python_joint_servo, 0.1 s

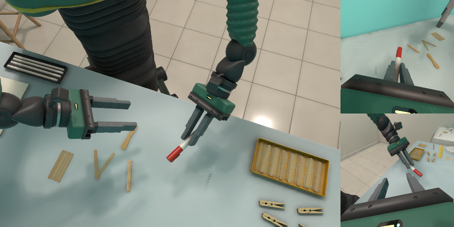R joints 31 49 19 100 60 54 29, 556 -111 176, 23 82 -52, 97 -15 20, 58. L joints 13 64 20 81 66 34 36, 664 13 102, 37 -70 -61, -93 -27 -24, 16. Torso joints 622. Camera 813 -120 747, -34 17 -92, 46 89 -1
right.servo_j([0.535, 0.858, 0.325, 1.743, 1.040, 0.947, 0.500])
right.gripper.move(0.058)
left.servo_j([0.232, 1.112, 0.352, 1.418, 1.161, 0.585, 0.623])
left.gripper.move(0.016)
torso.move(0.622)

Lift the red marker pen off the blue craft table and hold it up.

right.servo_j([0.430, 0.862, 0.338, 1.693, 1.030, 0.818, 0.481])
right.gripper.move(0.051)
left.servo_j([0.263, 1.076, 0.347, 1.449, 1.088, 0.668, 0.547])
left.gripper.move(0.000)
